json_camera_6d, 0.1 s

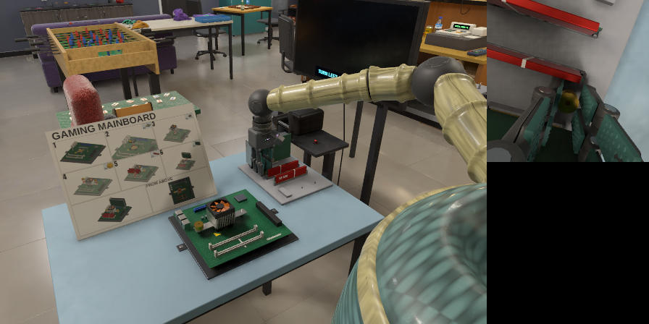R 66 19 1209, 3 88 48, -86 27 -44, 22. Base. Camera 651, -1 -87 -49
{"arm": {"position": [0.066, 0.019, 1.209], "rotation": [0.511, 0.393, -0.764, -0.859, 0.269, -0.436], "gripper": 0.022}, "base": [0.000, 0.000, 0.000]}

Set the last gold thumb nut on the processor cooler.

{"arm": {"position": [0.066, 0.019, 1.209], "rotation": [0.511, 0.394, -0.764, -0.859, 0.269, -0.436], "gripper": 0.012}, "base": [0.000, 0.000, 0.000]}
